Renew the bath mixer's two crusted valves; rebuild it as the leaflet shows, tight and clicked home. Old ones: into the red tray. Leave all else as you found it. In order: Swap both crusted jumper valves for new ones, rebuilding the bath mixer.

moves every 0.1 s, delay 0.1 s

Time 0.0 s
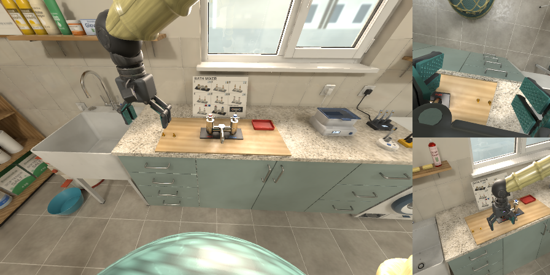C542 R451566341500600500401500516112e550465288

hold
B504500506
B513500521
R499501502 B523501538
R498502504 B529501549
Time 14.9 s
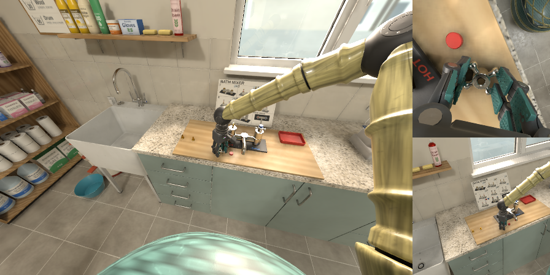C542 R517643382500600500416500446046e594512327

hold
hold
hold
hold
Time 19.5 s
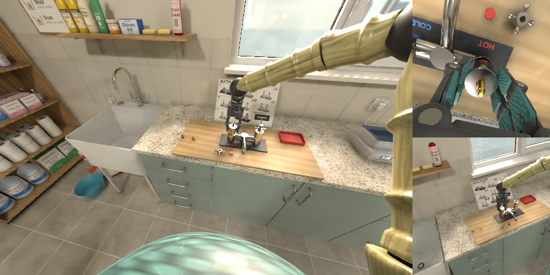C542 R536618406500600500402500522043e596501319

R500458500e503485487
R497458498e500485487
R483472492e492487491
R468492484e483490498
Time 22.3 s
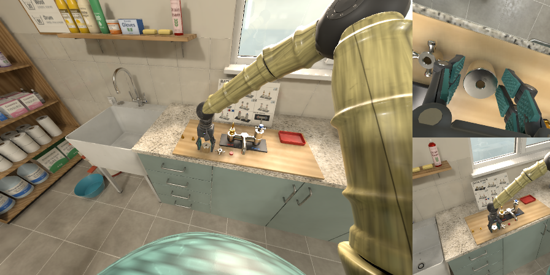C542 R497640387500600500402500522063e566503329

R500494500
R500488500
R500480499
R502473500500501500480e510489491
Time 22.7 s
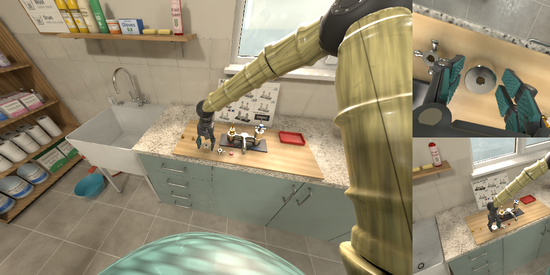C542 R497637387500600500402500522063e566502328

R511464506500509500500e515484486
R522458511499518500500e515479481
R530457515500525500500e514478479
R536461518500530500500
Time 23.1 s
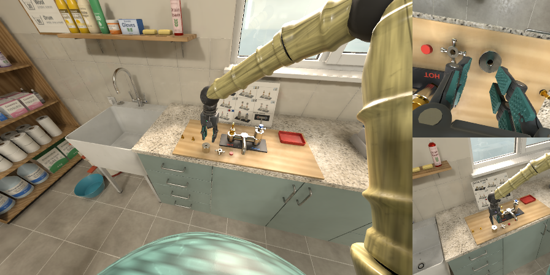C542 R504621390500600500408500539042e571495321

R540468520500531500500
R544473522500532500500
R545481522499531499500e509493491
R544488522500530499500e508498496
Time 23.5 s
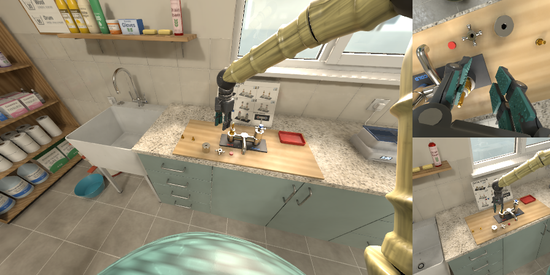C542 R522607399499600500437499577043e577487313

R536496518500527499500
R526500513500522499500
R512500506500513499500
hold
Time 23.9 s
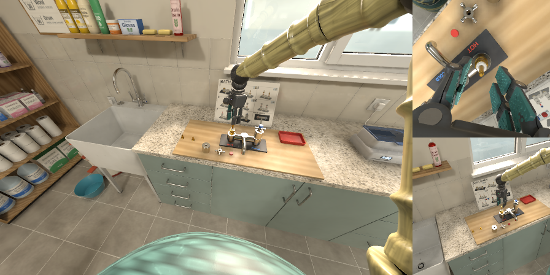C542 R536605406500600500469500595042e578487312

R500500500
hold
R500501500
R499505500500501500500
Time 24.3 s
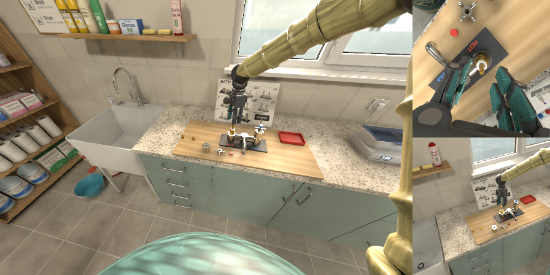C542 R536605406500600500470500595043e578486312

R499512500500502500500
R499520500
R499525500e500510509
R500527499e501511510
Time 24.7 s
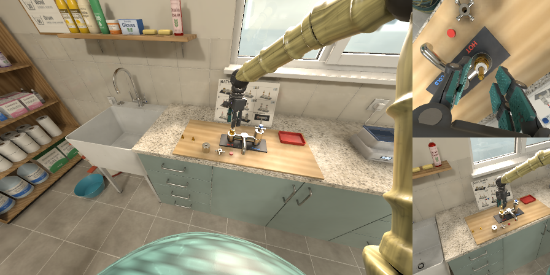C542 R536612407500600500472500596042e577488314

R500526499e499510510
R499520500
R499514500
R500508500501500500500
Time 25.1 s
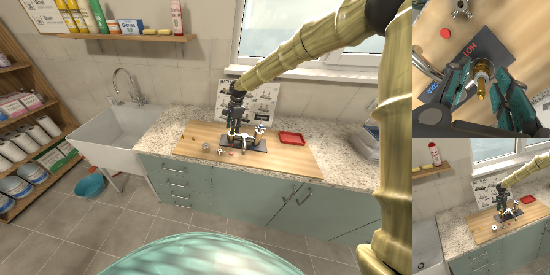C542 R536622406500600499472501596043e576493319

R501504500
R500501500
hold
R499500500500500500460
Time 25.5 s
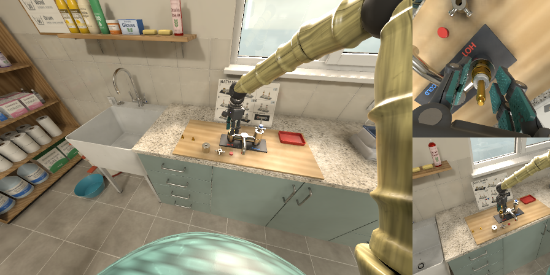C542 R536624407500600500472500596043e576494319

R500500500500500500460
R500500499500500500460
R500500499500500500471
hold
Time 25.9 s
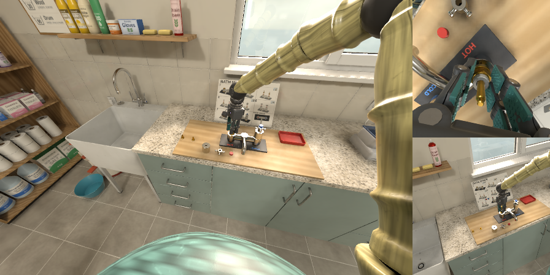C542 R536624406500600500472500596027e576494320

hold
R500500500500478500500
R500500500500456500500e531514504
R500500500500447501500
R500500500499447501500e535520504
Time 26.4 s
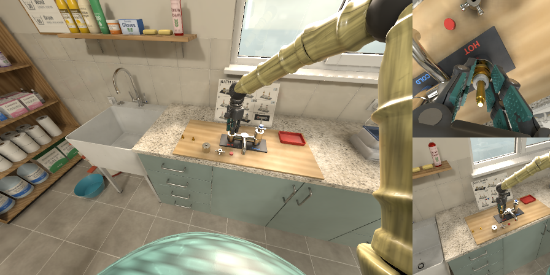C542 R536624406501600500443500582027e582496320

R500500500499447501500
R499500500499447501500e531522504
R499500500499447501500
R499500500499447501500e526523505
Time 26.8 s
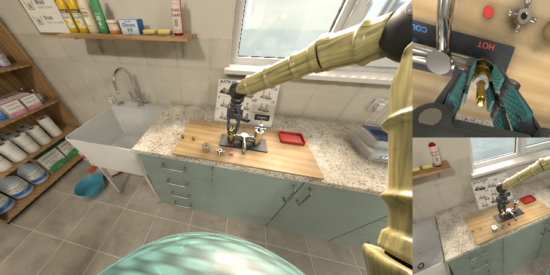C542 R536624406500600500401500516027e595504322

R499500500500448501500
R499500500500447501500e522523504
R498500500499447501500
R498500500499448501500e519523504
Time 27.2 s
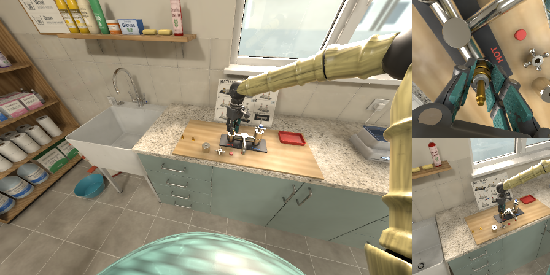C542 R536624406500600501420501440027e605513323

R498501500499448501500
R498501500499447501500e516521503
R498501500499447501500
R498501500499447501500e513521503
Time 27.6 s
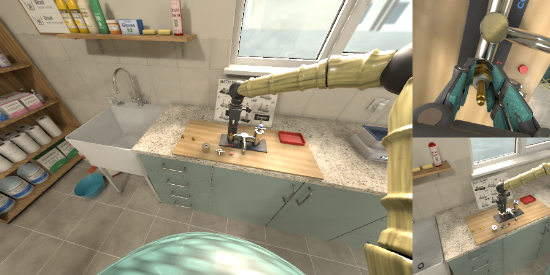C542 R537624407501600501486501401027e612522324

R498501499499447501500
R498501499499447501500e510519503
R498501499499447501500
R498501499499448501500e509519503
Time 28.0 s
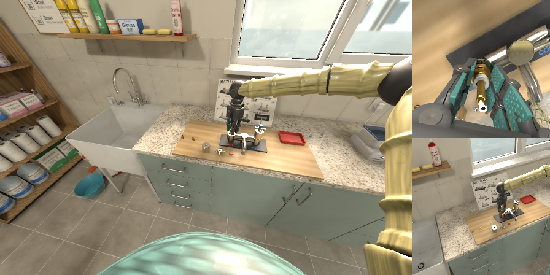C542 R537624407501600501562501422027e617529325

R498501499499447500500
R498501499498447500500e506516503
R498501499498447500500
R498501499499451500500e505514502
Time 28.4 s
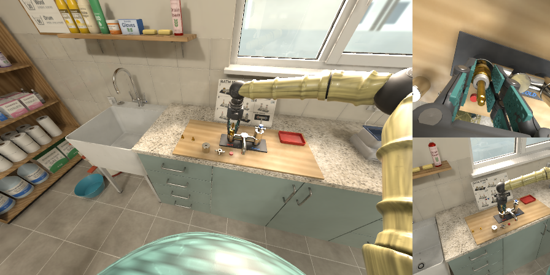C542 R536624407500600501599500490027e620536326

R498501499499469500500
hold
hold
hold
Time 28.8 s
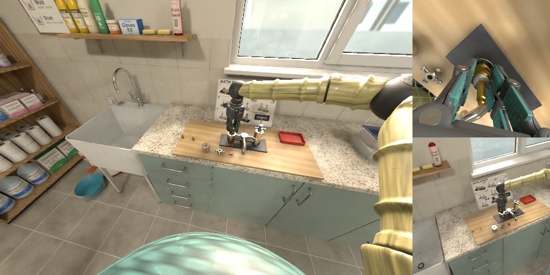C542 R536623407500600501593500536027e622539326

R499501499500500500518
hold
hold
hold
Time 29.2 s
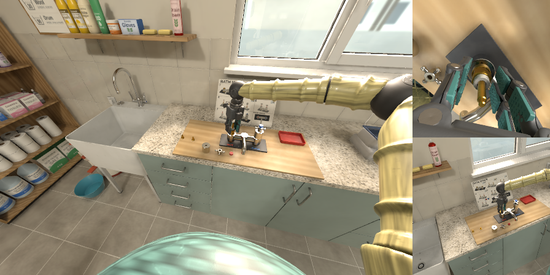C542 R536624407500600501593499536046e622539326

R500500499499512500500
R500500499500532500500e498494499
R499499500500546500500
R499499500500552500500e494487499
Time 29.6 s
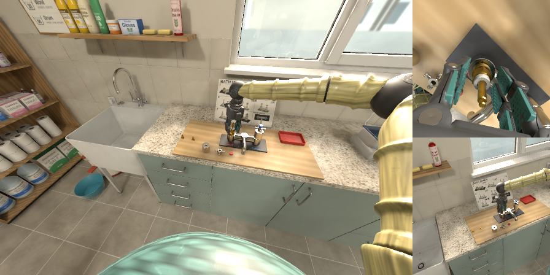C542 R536624406500600500599500515045e621538326

R500499500500553500500
R500500500500553500500e493486498
R500499500501553499500e492486498
R500500500500553499500
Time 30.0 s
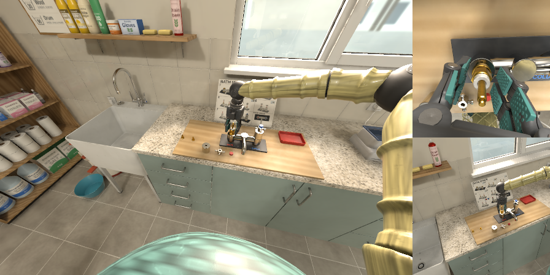C542 R536624407499600500580500440045e618532326

R499499500500554500500e491483498
R499499500500553500500
R500499500500553499500e489483498
R500500499500553499500
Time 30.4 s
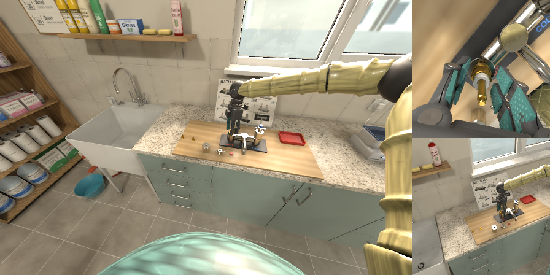C542 R536624407499600500512500401045e614525325

R500500500501552500500e487482497
R500499500500552500500
R500499499500553500500e484481497
R499499500500553499500
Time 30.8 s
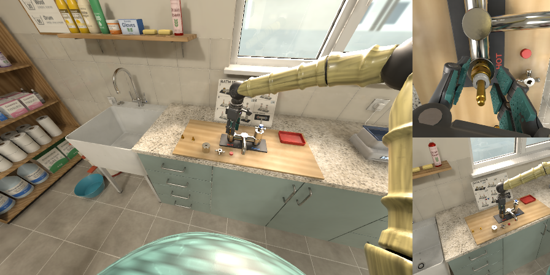C542 R536624406500600500437500423045e608517324

R499500500500553499500e480481498
R499499500500553499500
R500499500500553500500e478480496
R500499500500553500500
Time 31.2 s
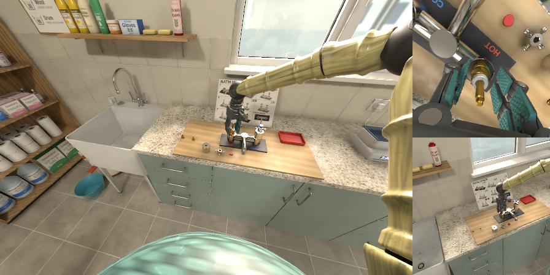C542 R536624406500600500400500492045e599508323

R500499499500553499500e474481496
R500499500500553499500
R500499500501552500500
R500500500501553500500e467482495
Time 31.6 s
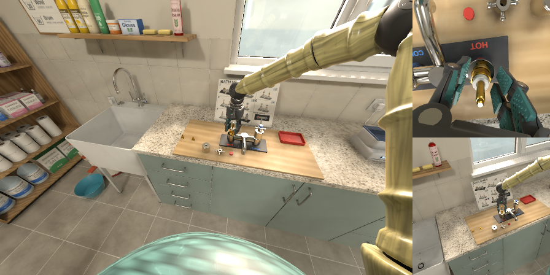C542 R536624406500600500425500567045e588500321

R499499499500553499500
R499499500500552499500e465486496
R500499500500543500500
R501500500500522500500
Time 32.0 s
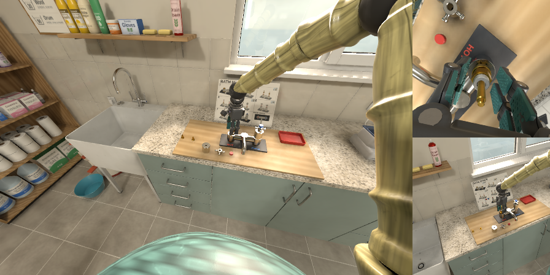C542 R536624406500600500496500600045e573492319

hold
R500500500500500500500
hold
R499500499500500500460
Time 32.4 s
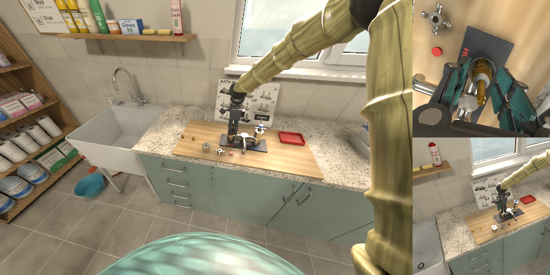C542 R536624407500600500516500599045e569491319

R499500499500500500460
R500500500500500500460
R500500500500500500469
hold
